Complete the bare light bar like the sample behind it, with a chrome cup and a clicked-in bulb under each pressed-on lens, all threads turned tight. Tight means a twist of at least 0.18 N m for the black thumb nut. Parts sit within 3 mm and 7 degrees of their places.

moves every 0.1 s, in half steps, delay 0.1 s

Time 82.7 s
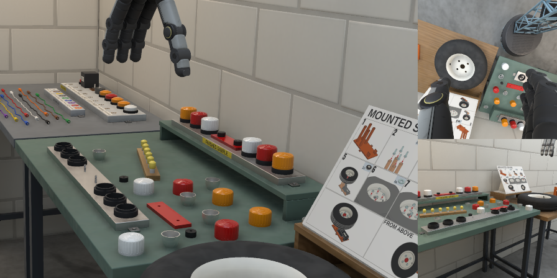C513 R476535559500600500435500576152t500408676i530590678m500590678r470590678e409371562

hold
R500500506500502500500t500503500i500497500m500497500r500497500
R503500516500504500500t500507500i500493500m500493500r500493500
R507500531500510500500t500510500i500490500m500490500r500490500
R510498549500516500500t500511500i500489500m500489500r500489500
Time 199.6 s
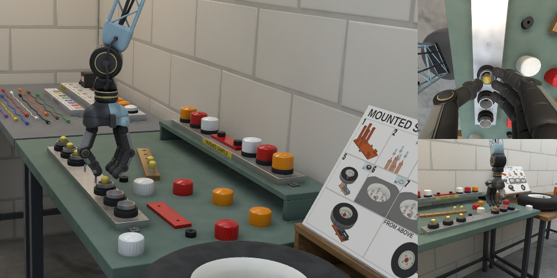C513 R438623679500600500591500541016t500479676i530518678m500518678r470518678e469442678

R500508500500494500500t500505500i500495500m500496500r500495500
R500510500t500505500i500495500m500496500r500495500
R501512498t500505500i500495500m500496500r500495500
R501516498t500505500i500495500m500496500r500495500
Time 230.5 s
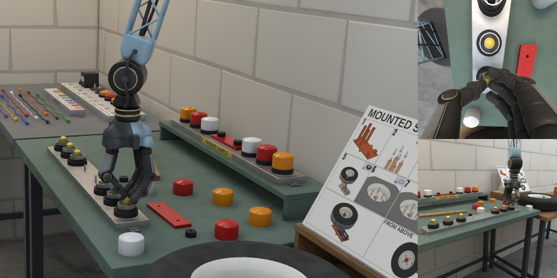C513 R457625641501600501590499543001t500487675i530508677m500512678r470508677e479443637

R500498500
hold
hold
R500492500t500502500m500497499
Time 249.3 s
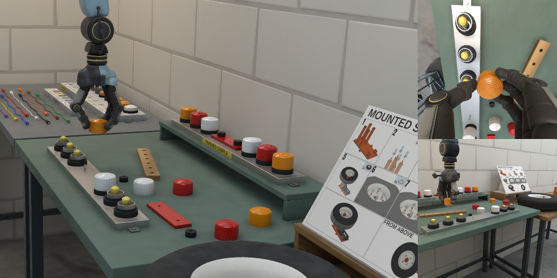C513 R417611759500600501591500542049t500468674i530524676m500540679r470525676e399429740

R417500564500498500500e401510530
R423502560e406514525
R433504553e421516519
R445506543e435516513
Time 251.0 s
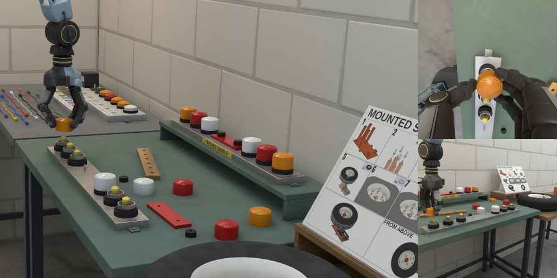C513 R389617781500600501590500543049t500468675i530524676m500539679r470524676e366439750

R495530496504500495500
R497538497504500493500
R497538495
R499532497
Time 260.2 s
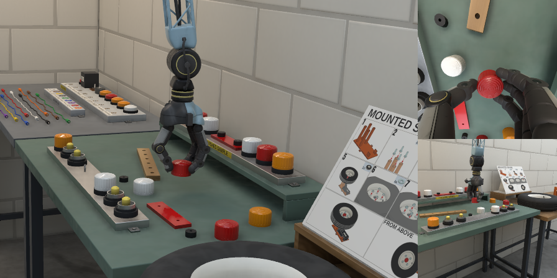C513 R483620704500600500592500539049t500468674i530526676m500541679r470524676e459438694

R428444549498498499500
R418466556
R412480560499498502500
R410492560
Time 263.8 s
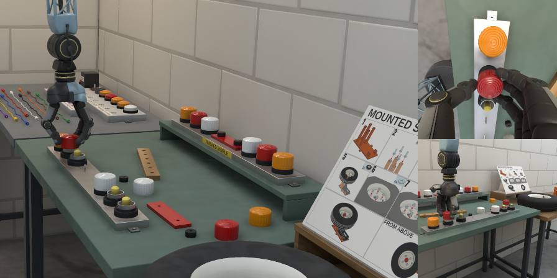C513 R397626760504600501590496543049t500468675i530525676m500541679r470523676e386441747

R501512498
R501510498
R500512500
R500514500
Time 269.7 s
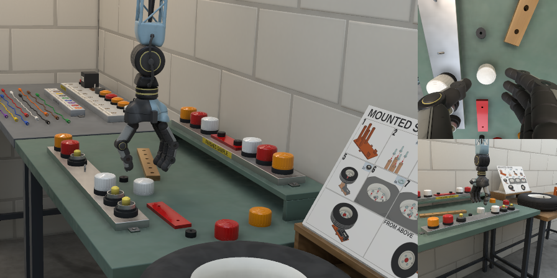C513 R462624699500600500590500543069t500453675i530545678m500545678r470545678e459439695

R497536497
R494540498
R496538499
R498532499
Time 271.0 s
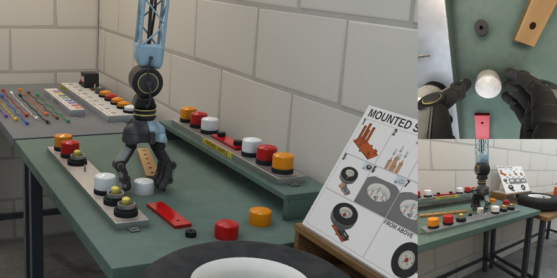C513 R461637698500600500590500543068t500454675i530545678m500545678r470545678e461453695

R500500500500502500500t500512500i500488500m500489500r500488500
R500500500500504500500t500511500i500488500m500488500r500489500
Rt500500501i500498500m500499500r500498500
R500500500500502500500t500511497i500497499m500492498r500498499
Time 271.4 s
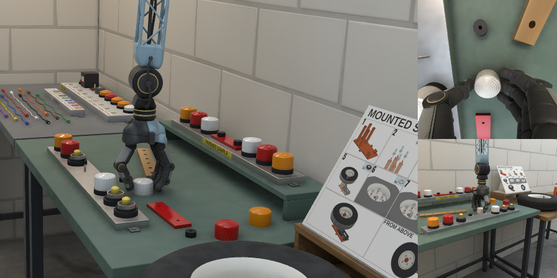C513 R461637698500600500591500541052t500462676i530533678m500537679r470532678e461453695

R500500500500502500500t500525492i500492497m500485496r500492498
R500500500500504500500t500535486i500486495m500479494r500486496
R500498500t500531488m500477493
R500490500t500530488i500486496m500467491r500488497
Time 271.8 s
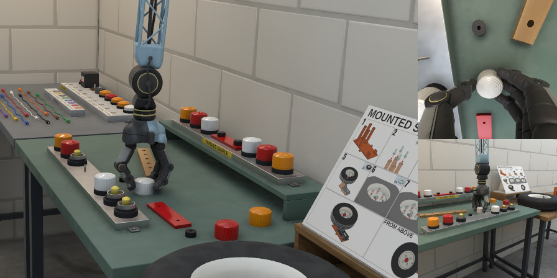C513 R461637698500600500592500539049t500468674i530527676m500541679r470526676e461453695

R500478500m500466491r500489497
R497462501t500529489r500490497
R494446505
R483430516499498502500
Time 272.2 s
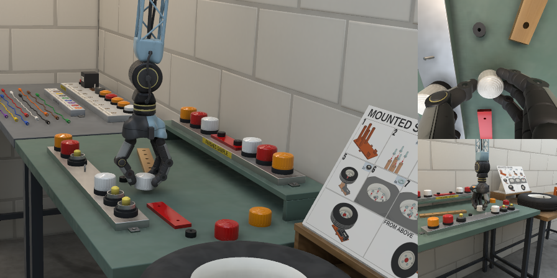C513 R461631698500600500592500539049t500469674i530526676m500541679r470524676e460445695

R471422526
R451428541500498500500
R435442553
R426462561
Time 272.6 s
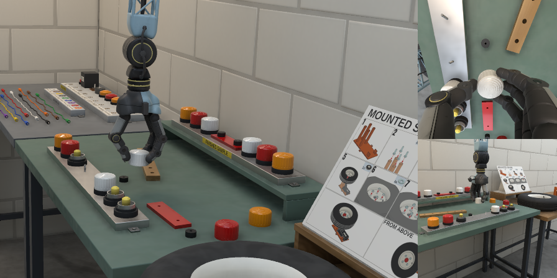C513 R452615705500600500591500540049t500469674i530526676m500541679r470524676e450429702

R421478565497498501500
R418490567
R418496569500496500500
R418500569
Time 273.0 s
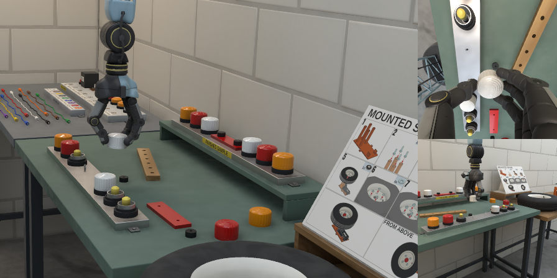C513 R437611718500600499591500541049t500469674i530526676m500541679r470524676e438426714

R420500567
R424502562500498500500
R430502558
R438504550
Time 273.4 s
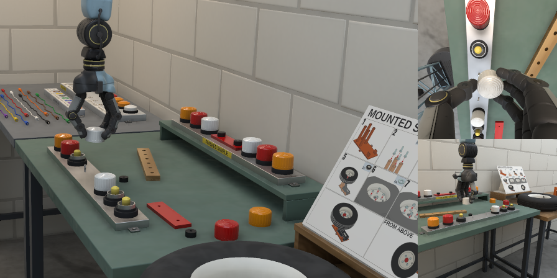C513 R418611733500600499590500543049t500469674i530526676m500541679r470524676e417427730

R449506543
R464514529502498501500
R480522517
R494522506
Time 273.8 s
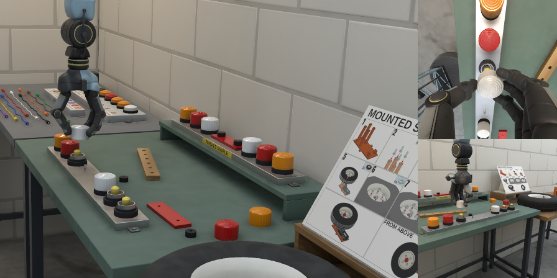C513 R408614741500600500590500544049t500469674i530526676m500541679r470524676e409430736

R497516501
R498508499
R500502500500500500500
hold
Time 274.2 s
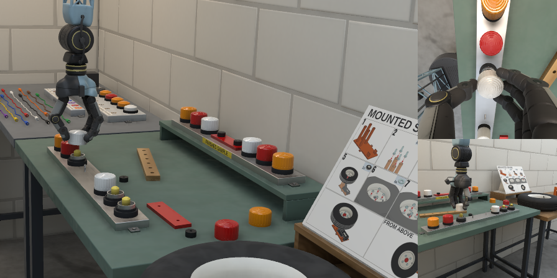C513 R407617742500600500590500544049t500469674i530526676m500541679r470524676e409432736

hold
hold
R498506499501500498500
R499516497502500494500
R497530497502500492500e507530504
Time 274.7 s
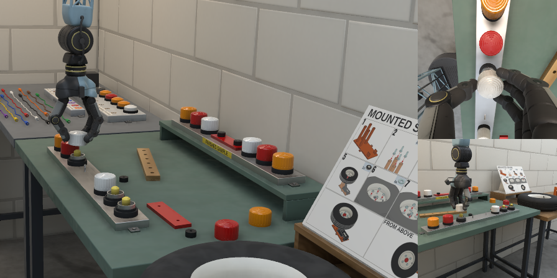C513 R407618742502600500590498544049t500469674i530526676m500541679r470524676e409434737

R497538497504500493500e514540502
R499538496e511540504
R501530498501500498500e510532503
R498520499e506522502
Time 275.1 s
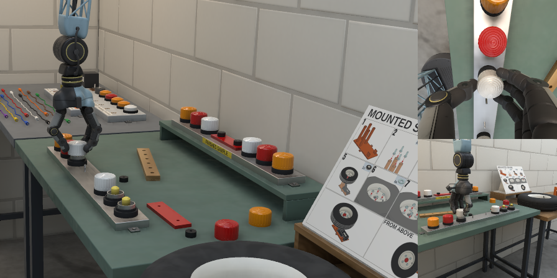C513 R407625741505600502590495544049t500469674i530526676m500541679r470524676e410440738

R500514500
R500512500
R500512500
R500514500
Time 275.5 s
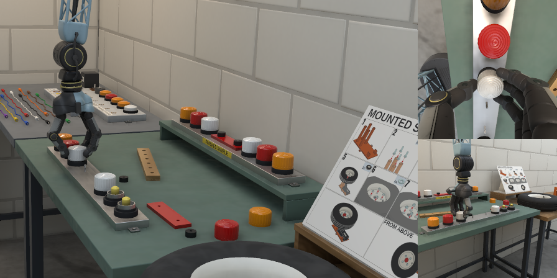C513 R407629741505600502590495544049t500469674i530526676m500541679r470524676e411444738

R501514498
R501520498
R501526498t500531488m500472494
hold
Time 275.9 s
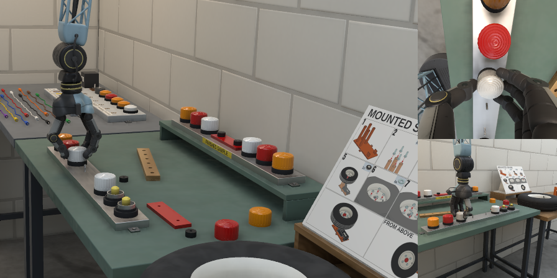C513 R407630741505600502590494544048t500469674i530526676m500541678r470523675e412445738

hold
R503516499
R503510499
R503504499
R503500499
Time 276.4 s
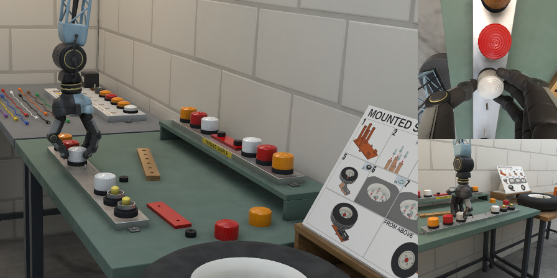C513 R406630741505600502590494544048t500469674i530526676m500541679r470523675e412446738

R503500499
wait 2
R503500499500502500500t500516496i500493499m500485498r500495499
Rt500501500i500499500m500499500r500499500
R503500499500502500500t500499500i500501500m500501500r500501500
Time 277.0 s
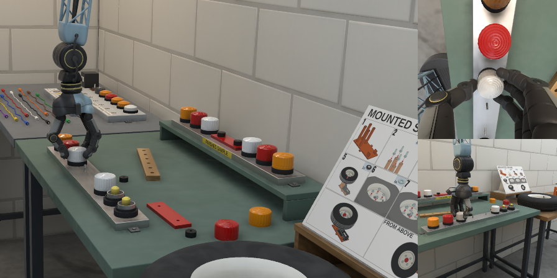C513 R406629741505600502590494543049t500469674i530527676m500541679r470524676e412445738

R501500498500504500500
Rt500500499i500501500m500501500r500501500
R501498498500502500500i500502500m500501500r500501500
R501490498500502500500t500496500i500506500m500505500r500506500
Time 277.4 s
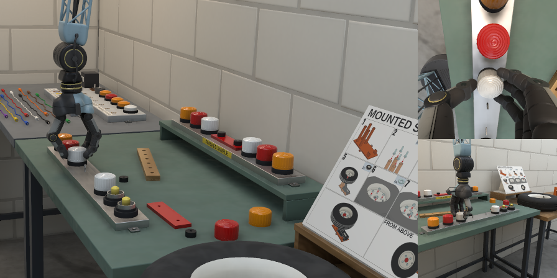C513 R407629741505600502591495542053t500467674i530528677m500543679r470525676e412445738

R503476499t500489501i500515501m500508499r500517501
R511460493500506500500t500485501i500519501m500508499r500519501
R524454484500510500500t500489501i500514501m500504499r500514501
R549464465499516502500t500494501i500505501m500500499r500507501
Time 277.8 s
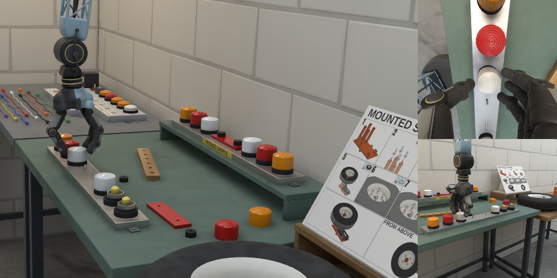C513 R408623740505600502592494539071t500456675i530543678m500551678r470541677e414438735

R572478449499524502500m500498500
R588490439499528502500m500497500
R591494436502528501500i500499500m500497500
R592498434502528501500m500497500
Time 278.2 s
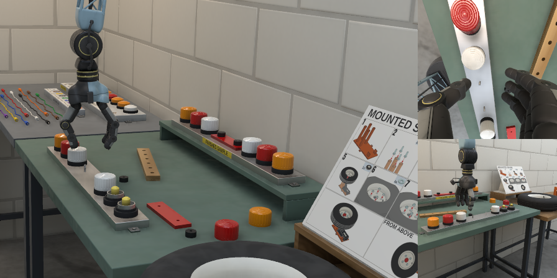C513 R422619731505600501597495524074t500453676i530545678m500549678r470545678e426434727

R592500434499528502500m500497500
R592500434499528502500
R591500436500528500500m500498500
R592500434500528500500
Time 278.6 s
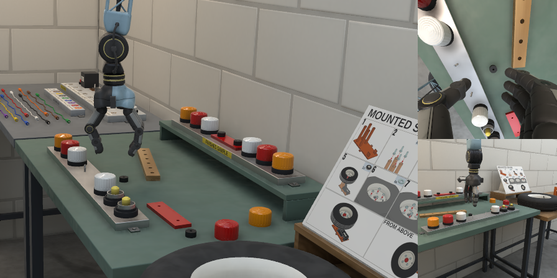C513 R442618717504600500600496503071t500453676i530545678m500546678r470545678e445434711

R590500434500528500500
R591498436500528500500
R591498436501528503500
R591500436502528501500
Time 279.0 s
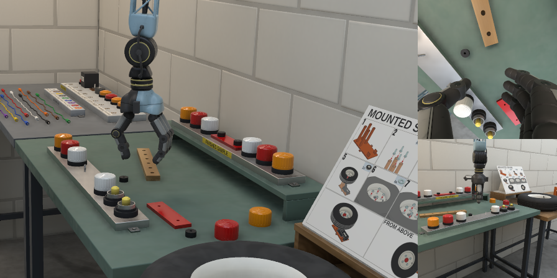C513 R465618701503600500598497479070t500453676i530545678m500545678r470545678e458434693

R591500436500528500500
R591500436500528500500
R591498438500528500500
R592498434500528500500
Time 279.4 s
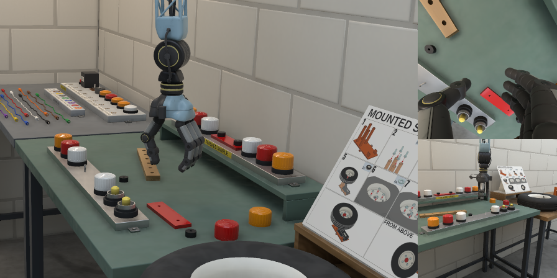C513 R485618688502600500591498458070t500453676i530545678m500545678r470545678e465436683

R592498434500528500500
R591500436500528500500
R591500438500528500500
R591500436500526500500e512532487
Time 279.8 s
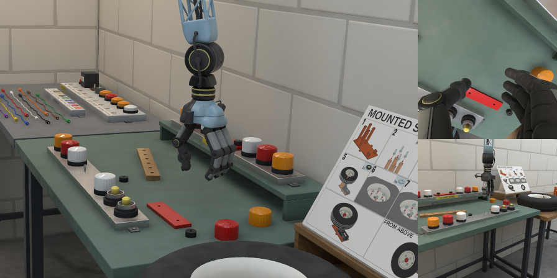C513 R505618674501600500580499440070t500453676i530545678m500545678r470545678e468440678

R591498436500526500500e513534485
R586500439500526500500
R583502442500526500500
R572504449500522500500
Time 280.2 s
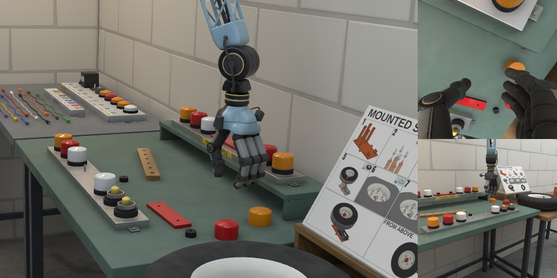C513 R522618662500600500568500426070t500453676i530545678m500545678r470545678e471447675

R562504456499516497500
R546510468
R530516478
R516518488
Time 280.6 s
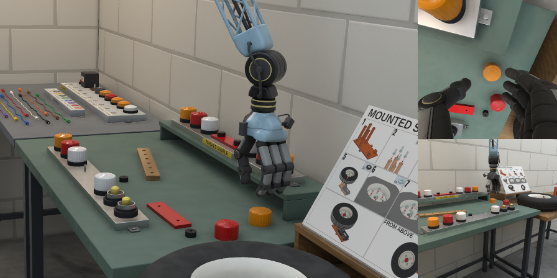C513 R536620652500600500558500419070t500453676i530545678m500545678r470545678e474455670

R506518495
hold
R500502500
hold
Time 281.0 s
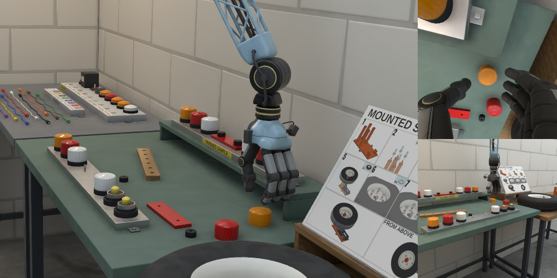C513 R538623651500600500558500419070t500453676i530545678m500545678r470545678e474459669

hold
hold
R497506501
R496516501
R494528498502502501500
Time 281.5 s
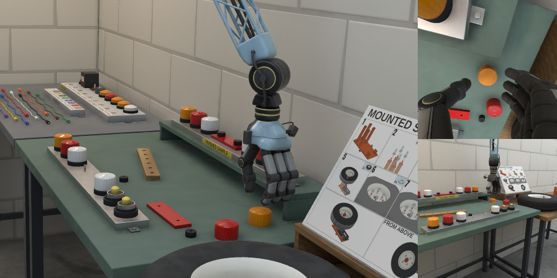C513 R538624651500600499558499419070t500453676i530545678m500545678r470545678e474460669

R494538498
R496542499
R499538502
R497532501
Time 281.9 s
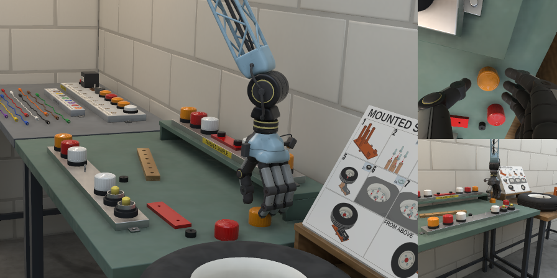C513 R537633650500600500558500418070t500453676i530545678m500545678r470545678e475468667

R500524500
R499516497
R500510500
hold
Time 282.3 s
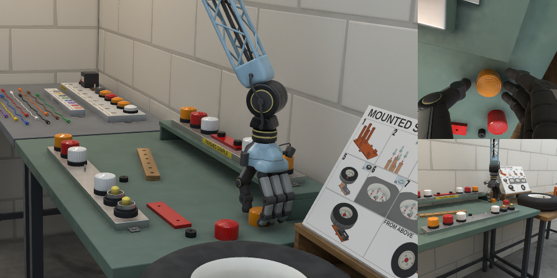C513 R537637650500600500558500418070t500453676i530545678m500545678r470545678e475472666

hold
hold
Rt500504500i500496500m500497500r500497500
R500500500500502500500t500507500i500493500m500493500r500493500
Rt500510500i500490500m500490500r500490500
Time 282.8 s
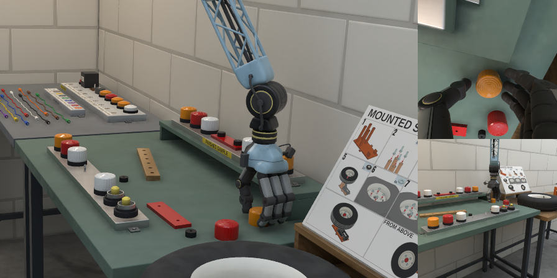C513 R537637650500600500557500418067t500454676i530544678m500544678r470544678e475472666

R500500500500502500500t500512500i500489500m500488500r500488500
R500500500500504500500t500512500i500488500m500488500r500488500
Rt500501500i500499500m500499500r500501500
R498500499500502500500t500512497i500496499m500493498r500497499
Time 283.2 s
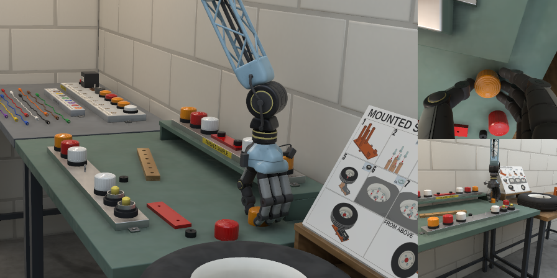C513 R537637650500600500555500417052t500462677i530531678m500537679r470531678e475472667

R498500499500502500500t500525492i500492497m500485496r500492497
R500500500500504500500t500534486i500485495m500479494r500484495
R500498500t500530488m500477494
R500490500t500531488i500485496m500467492r500488497
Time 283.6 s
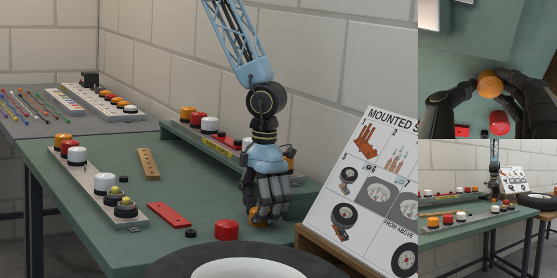C513 R537637650500600500554500416049t500469674i530527677m500541679r470525676e475472667

R500478500500496500500m500466491
R498464499500488500500
R494452500499480502500m500467491e500454506
R486440498499474502500e496436505
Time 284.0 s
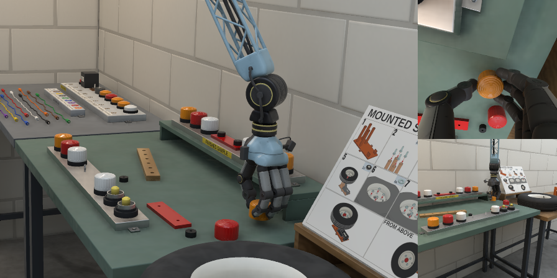C513 R536630650500600500561500420049t500469674i530526677m500540679r470524676e475465667

R476432497500468500500e499422496
R459434496500464500500
R447438494499462502500
R432456491499462502500
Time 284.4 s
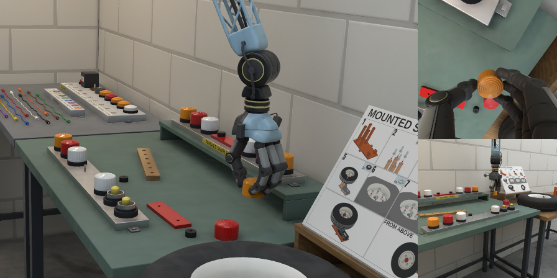C513 R530618650501600500577500436049t500469674i530526677m500540679r470524676e475450666

R427466492501462503500
R421478492501462503500
R419486491499462502500
R417494491499464502500
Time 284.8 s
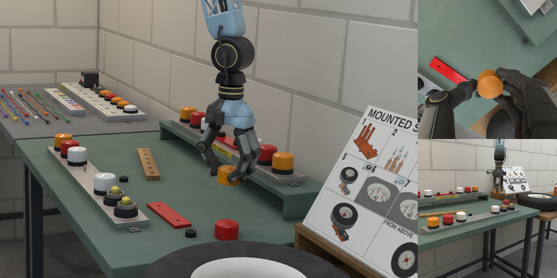C513 R514611648500600500592500461049t500469674i530526677m500540679r470524676e474435658

R417500491499464502500
R417500491501462503500
R417500491501462503500
R417500491500462500500
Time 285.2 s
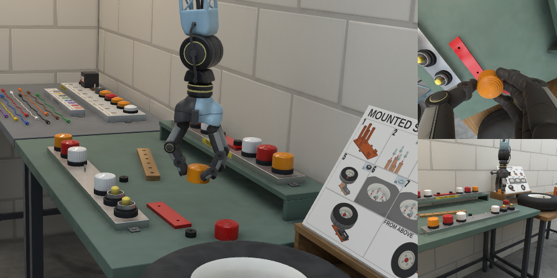C513 R495611646500600500599500490049t500469674i530526677m500540679r470524676e474428649

R414500492500462500500
R414500492501464503500
R417502491501464503500
R421502490499464502500
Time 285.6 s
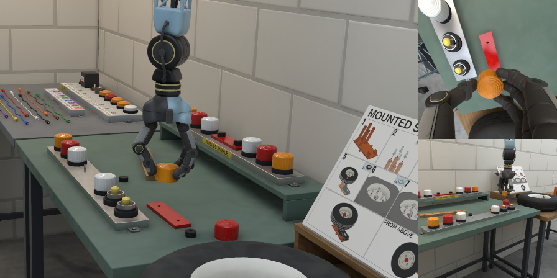C513 R475611643500600501598500522049t500469674i530526677m500540679r470524676e475426639

R427502492499468502500
R433504494499474502500
R441506494499480502500
R455514496
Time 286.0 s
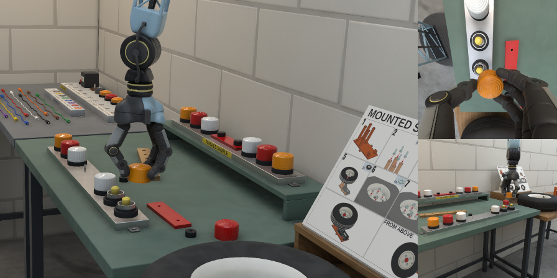C513 R460611642499600500591500541049t500469674i530526677m500540679r470524676e476428638

R470522497
R486522498500500500500
R496518499
R500510500
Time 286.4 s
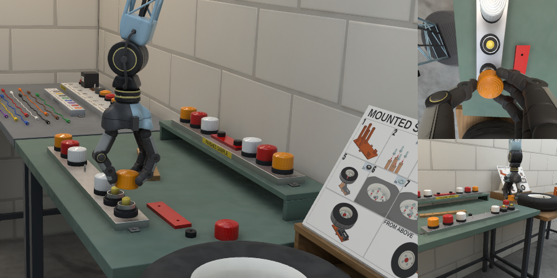C513 R456615641499600500590501543049t500469674i530526677m500540679r470524676e477432637

hold
hold
Rt500530489
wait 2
R498508499501498496500
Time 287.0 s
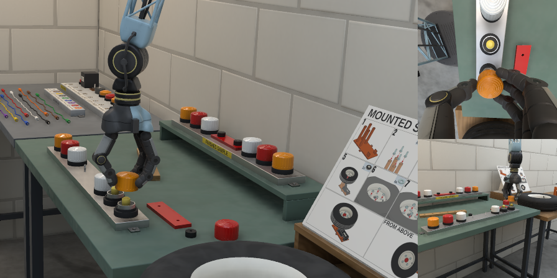C513 R456616641499600500591501542049t500468675i530526677m500540679r470524676e477434637

R497518497504498493500
R495530494504500493500
R497538495502502492500e511548464
R498538499502500494500e510546476
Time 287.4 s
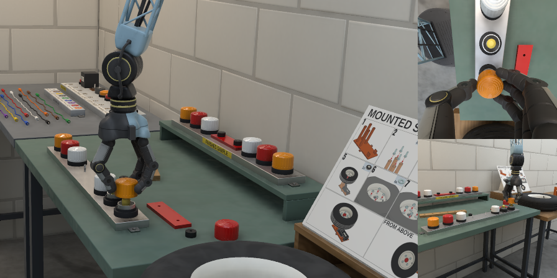C513 R456621640504600502590496543049t500468675i530526677m500540679r470524676e479438633

R500532500
R500522500
R500514500
R498512499
